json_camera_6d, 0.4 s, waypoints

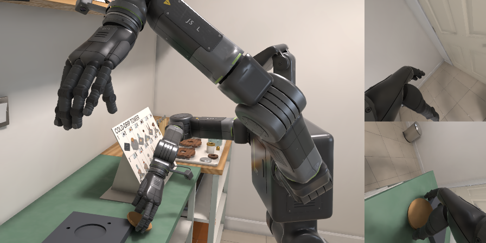R -127 299 1158, -52 84 16, 13 25 -96, 92, tips 15 -6 124, 24 100 126, 7 102 125, -10 40 66, -22 39 60. L -146 -14 592, -6 97 23, 44 -18 88, 96, tips 15 12 123, 21 -106 124, 4 -106 125, -13 -107 122, -28 -104 102. Base. Camera 597, 6 -97 -23
{"right": {"position": [-0.127, 0.299, 1.158], "rotation": [0.848, 0.474, 0.238, 0.127, 0.254, -0.959], "gripper": 0.092, "thumb": [0.015, -0.006, 0.124], "index": [0.024, 0.100, 0.126], "middle": [0.007, 0.102, 0.125], "ring": [-0.010, 0.040, 0.066], "little": [-0.022, 0.039, 0.060]}, "left": {"position": [-0.146, -0.014, 0.592], "rotation": [-0.897, -0.156, 0.413, 0.437, -0.180, 0.881], "gripper": 0.096, "thumb": [0.015, 0.012, 0.123], "index": [0.021, -0.106, 0.124], "middle": [0.004, -0.106, 0.125], "ring": [-0.013, -0.107, 0.122], "little": [-0.028, -0.104, 0.102]}, "base": [0.000, 0.000, 0.000]}

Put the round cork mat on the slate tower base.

{"right": {"position": [-0.127, 0.302, 1.158], "rotation": [0.849, 0.474, 0.233, 0.123, 0.253, -0.960], "gripper": 0.079, "thumb": [0.015, -0.001, 0.125], "index": [0.024, 0.095, 0.125], "middle": [0.007, 0.093, 0.125], "ring": [-0.010, 0.040, 0.066], "little": [-0.021, 0.039, 0.060]}, "left": {"position": [-0.146, -0.015, 0.592], "rotation": [-0.897, -0.156, 0.413, 0.437, -0.178, 0.882], "gripper": 0.096, "thumb": [0.015, 0.012, 0.123], "index": [0.021, -0.106, 0.124], "middle": [0.004, -0.106, 0.125], "ring": [-0.013, -0.107, 0.122], "little": [-0.028, -0.104, 0.102]}, "base": [0.000, 0.000, 0.000]}
